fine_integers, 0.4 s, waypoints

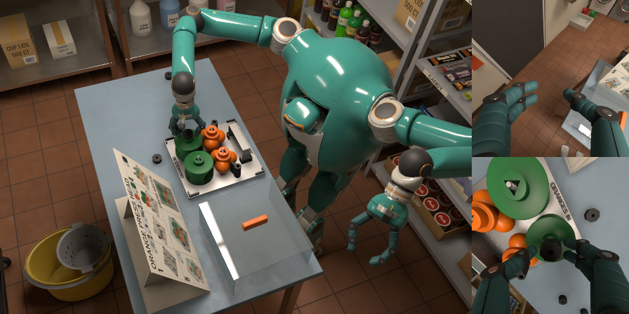R 447 -225 126, -2 -1 -100, 76 -65 -1, 41, tips 0 -30 146, 12 28 146, -12 28 147. L 425 503 379, 64 20 -74, 31 -95 1, 39, tips 0 29 146, 12 -27 147, -12 -27 147. Base. Camera 984 696 1376, -39 -47 -79, -80 60 3
44654,-22510,12583,-28522,-13144,309,4082,0,-2969,14559,1152,2831,14641,-1152,2814,14687,42460,50291,37917,-27985,-4531,-10909,3936,0,2902,14557,1152,-2744,14677,-1151,-2744,14677,0,0,0

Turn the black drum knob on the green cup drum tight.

44640,-22561,12622,-19864,-24224,247,4035,0,-2878,14530,1152,2802,14636,-1152,2803,14693,42508,50236,37867,-28030,-4417,-10916,3988,0,2924,14593,1152,-2781,14697,-1152,-2780,14697,14,-41,3
